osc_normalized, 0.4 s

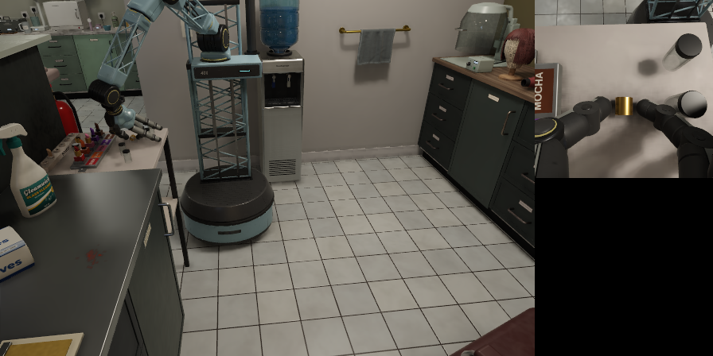R 520 -377 883, -54 6 -84, 11 99 1, 28, tips 0 -27 175, 30 122 159, 0 25 178, -30 123 158. Base. Camera 2019 53 1486, -86 9 -50, 12 99 -2

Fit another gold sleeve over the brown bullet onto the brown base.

[0.000, 0.000, 0.000, 0.000, 0.000, 0.000, 0.76, 0.000, 0.026, 0.003, 0.000, -0.006, 0.005, 0.000, -0.032, 0.000, 0.000, 0.000, 0.000, 0.000, 0.000, 0.000]
